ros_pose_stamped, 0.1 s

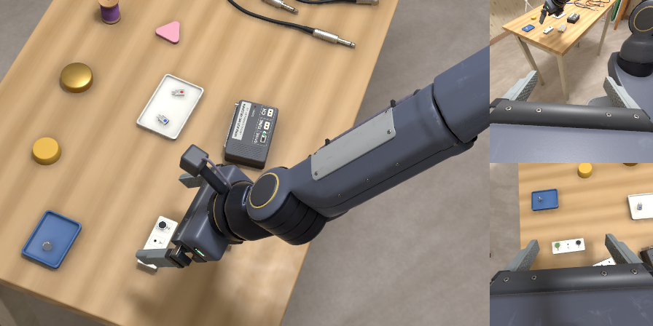R 409 -525 83, 44 -49 -75, -75 -66 -1, 110. L 393 31 227, -18 -87 -46, -96 25 -9, 110. Camera 552 -111 1045, -24 -41 -88, -91 41 6
right_pose: {position: {x: 0.4090, y: -0.5248, z: 0.0831}, orientation: {x: 0.851, y: -0.390, z: 0.322, w: 0.140}}
right_gripper: {position: 0.1100}
left_pose: {position: {x: 0.3925, y: 0.0308, z: 0.2273}, orientation: {x: 0.504, y: -0.690, z: 0.348, w: 0.385}}
left_gripper: {position: 0.1100}

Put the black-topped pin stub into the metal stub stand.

right_pose: {position: {x: 0.3989, y: -0.5209, z: 0.0720}, orientation: {x: 0.837, y: -0.429, z: 0.302, w: 0.152}}
left_pose: {position: {x: 0.3923, y: 0.0309, z: 0.2271}, orientation: {x: 0.504, y: -0.690, z: 0.349, w: 0.386}}
